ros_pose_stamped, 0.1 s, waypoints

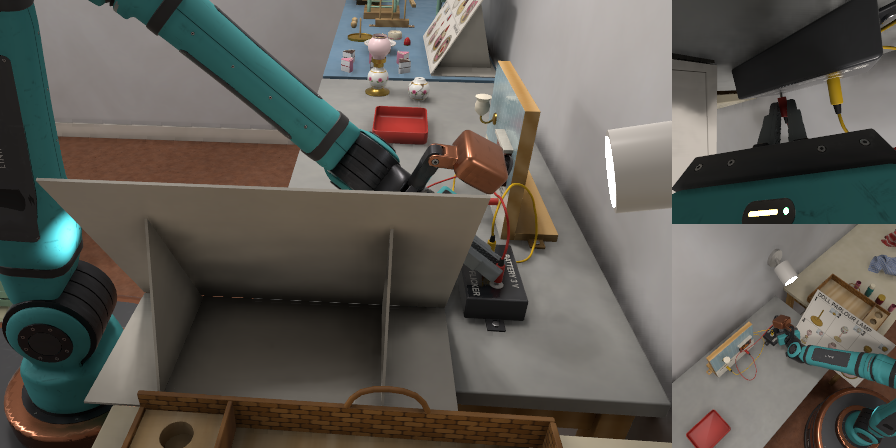R 719 -46 61, 80 -42 -42, 47 88 0, 11. Camera 551 -657 515, -6 84 -54, 100 7 0
pose: {position: {x: 0.7191, y: -0.0458, z: 0.0614}, orientation: {x: 0.203, y: 0.818, z: -0.129, w: 0.522}}
gripper: {position: 0.0106}

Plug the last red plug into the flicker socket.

pose: {position: {x: 0.7191, y: -0.0458, z: 0.0494}, orientation: {x: 0.203, y: 0.819, z: -0.130, w: 0.520}}
gripper: {position: 0.0000}
